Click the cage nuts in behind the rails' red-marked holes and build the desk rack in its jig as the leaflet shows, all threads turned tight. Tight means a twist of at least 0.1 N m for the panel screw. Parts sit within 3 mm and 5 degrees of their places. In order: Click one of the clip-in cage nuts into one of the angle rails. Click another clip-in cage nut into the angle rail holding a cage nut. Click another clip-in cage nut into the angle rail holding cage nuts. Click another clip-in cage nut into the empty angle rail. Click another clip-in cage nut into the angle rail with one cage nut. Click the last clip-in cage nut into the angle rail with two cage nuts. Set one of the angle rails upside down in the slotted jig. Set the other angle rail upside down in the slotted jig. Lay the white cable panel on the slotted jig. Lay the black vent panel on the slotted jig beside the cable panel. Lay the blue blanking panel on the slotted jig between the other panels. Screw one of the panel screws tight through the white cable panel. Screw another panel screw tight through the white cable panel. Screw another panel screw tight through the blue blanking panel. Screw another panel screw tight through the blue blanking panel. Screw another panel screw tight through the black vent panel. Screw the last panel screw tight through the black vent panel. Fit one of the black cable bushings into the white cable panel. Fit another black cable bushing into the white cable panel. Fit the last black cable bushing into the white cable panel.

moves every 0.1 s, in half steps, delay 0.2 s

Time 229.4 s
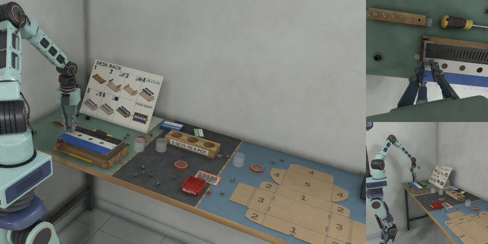C527 R389716640500600500600500496020e357586586

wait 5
R500502500
hold
hold
hold
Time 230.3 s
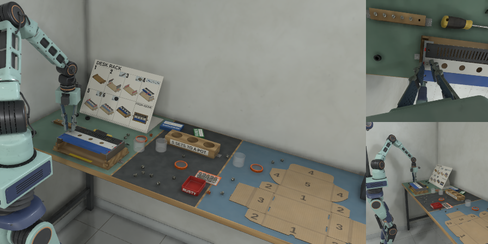C527 R389716640500600500600500496020e357585586

R500488504500484500500
R500480511500464500500
R499482519500440500500
R499494523498420499500
R499498528498408499500
